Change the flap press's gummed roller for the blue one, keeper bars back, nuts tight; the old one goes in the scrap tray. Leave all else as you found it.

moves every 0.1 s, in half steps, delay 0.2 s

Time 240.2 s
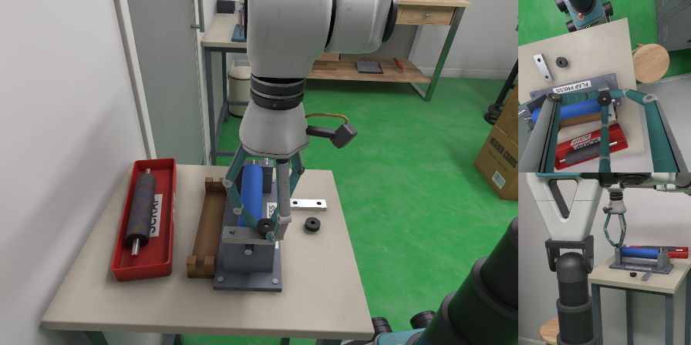C537 R506589336500600500423500436021t500483698i515508699m485510699e529517424

R503498500500648500500e508522504
R503496500498648501500
R503496500498648501500
R503496500500648500500
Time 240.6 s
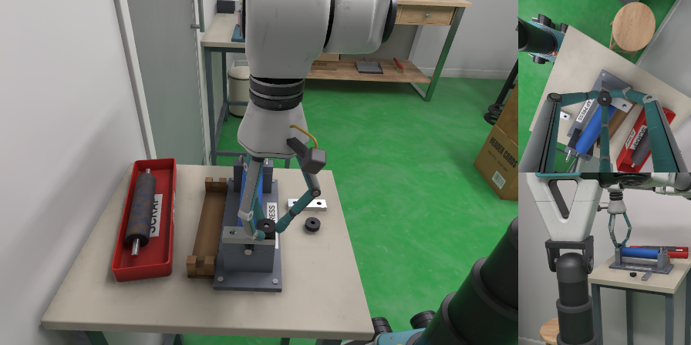C537 R505589336500600500401500514021t500483698i515508699m485509699e530521424

R503498500500642500500
R503496500500602500500e506516501
R504496499500558500500
hold
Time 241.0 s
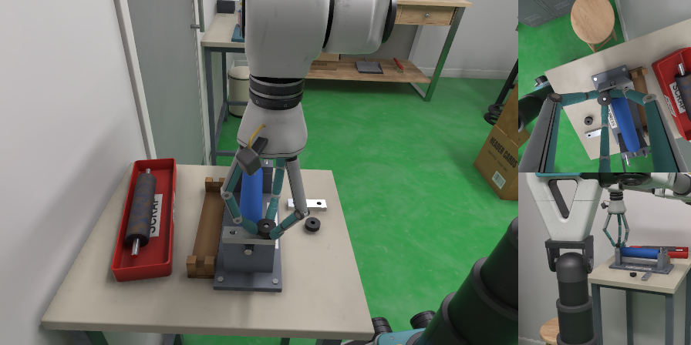C537 R505589336500600500443500582021t500483698i515508699m485509699e531525423

hold
Ri460484480m536474479
hold
R504496499500496500500t500515496i479492492m519486492
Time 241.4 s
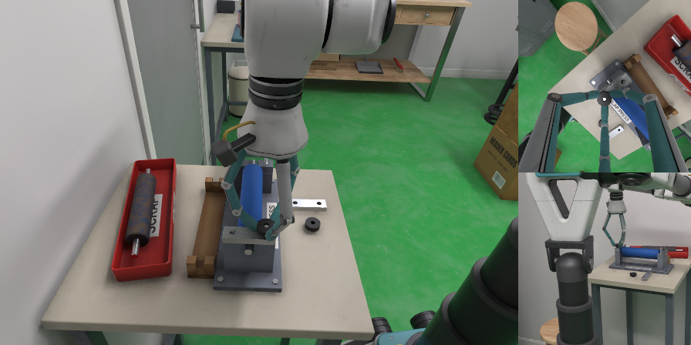C537 R505589336500600500466500594021t500483698i515508699m485509699e531526423

R504496499500492500500t500501500i500499500m501500500
R506496501500490500500t500499500i501500500m500501500
R504498499500488500500t500499500i502500500m499501500
R504498499500466500500t500499499i501501499
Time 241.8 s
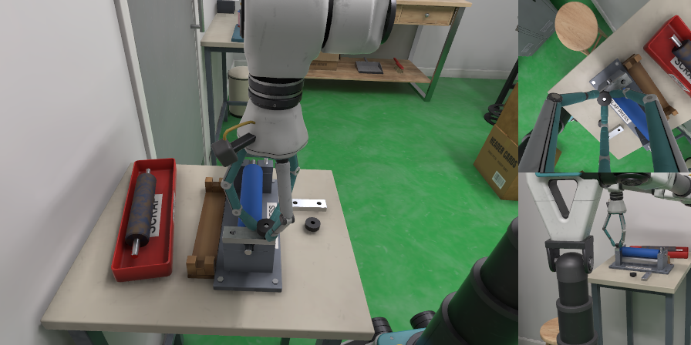C537 R505589336500600500465500594023t500482699i515509699m484509700e531526423

R504498499500424500500t500498499i501501499m498501499
R503498497501386502500t500495500i505503500m495503500
R503498497501362502500t500494501e492472506
R503498497501354502500t500497501
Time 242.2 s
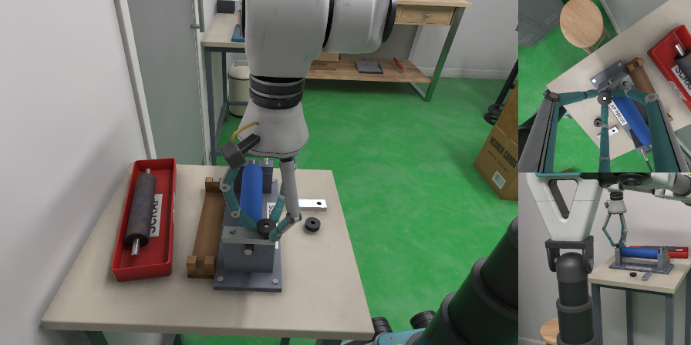C537 R506589336500600500450500586028t500479698i518510699m482510700e531525424

R502498499500352500500
R502498499500352500500
R502498499500352500500e495472507
R502498499500352500500
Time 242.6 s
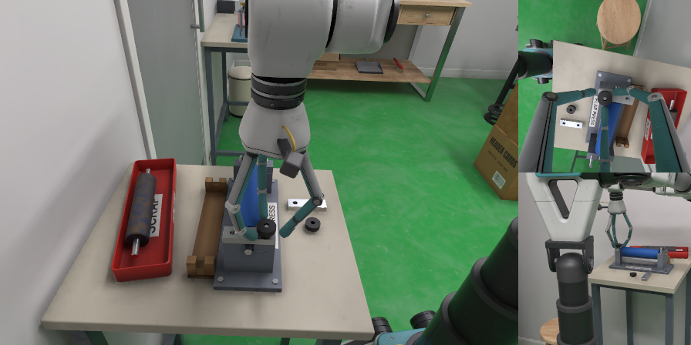C537 R506589336499600500403500525038t500474699i522513700m478513700e530521424

R502498499501352502500
R502498499501352502500
R503498497501352502500
R503496497502352499500e494472502
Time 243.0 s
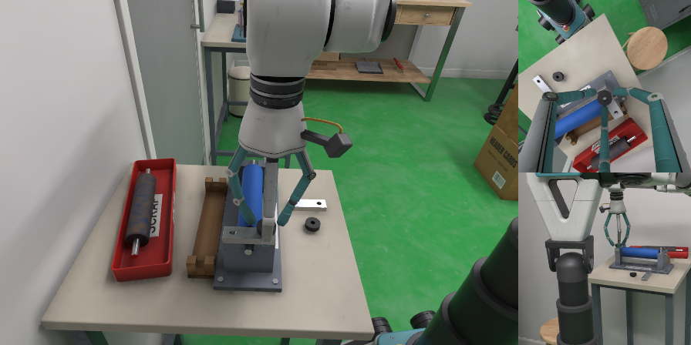C537 R505589336500600500417500445038t500475699i522513700m478513700e529517425

R503498497502352499500
R502496499500352500500
R503498497501352502500
R503498497501352502500
